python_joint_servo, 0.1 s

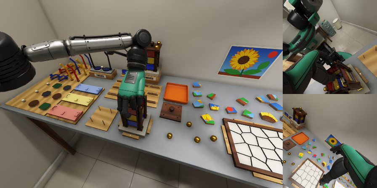R joints 127 80 -66 109 -87 105 -151, 408 -364 418, 1 0 -100, 100 -1 1, 96, tips 15 -12 123, 21 106 124, 4 106 125, -13 107 122, -28 104 102. L joints 109 29 -99 88 131 -110 -127, 413 101 152, -5 -3 -100, 99 -16 -5, 39, tips 14 -20 124, 24 -73 125, 6 -74 125, -10 -40 66, -22 -39 59. Torso joints 207. Base. Head 9 33. Camera 162 13 460, 72 13 -68, 15 -99 -3
right.servo_j([2.225, 1.398, -1.145, 1.897, -1.519, 1.828, -2.635])
right.gripper.move(0.096)
right.move_thumb(0.015, -0.012, 0.123)
right.move_index(0.021, 0.106, 0.124)
right.move_middle(0.004, 0.106, 0.125)
right.move_ring(-0.013, 0.107, 0.122)
right.move_little(-0.028, 0.104, 0.102)
left.servo_j([1.905, 0.507, -1.727, 1.537, 2.279, -1.921, -2.221])
left.gripper.move(0.039)
left.move_thumb(0.014, -0.020, 0.124)
left.move_index(0.024, -0.073, 0.125)
left.move_middle(0.006, -0.074, 0.125)
left.move_ring(-0.010, -0.040, 0.066)
left.move_little(-0.022, -0.039, 0.059)
torso.move(0.207)
base.move(0.000, 0.000, 0.000)
head.move(0.151, 0.581)

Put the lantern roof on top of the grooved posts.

left.servo_j([1.933, 0.506, -1.696, 1.529, 2.309, -1.961, -2.198])
left.move_thumb(0.015, -0.020, 0.124)
left.move_little(-0.021, -0.039, 0.059)
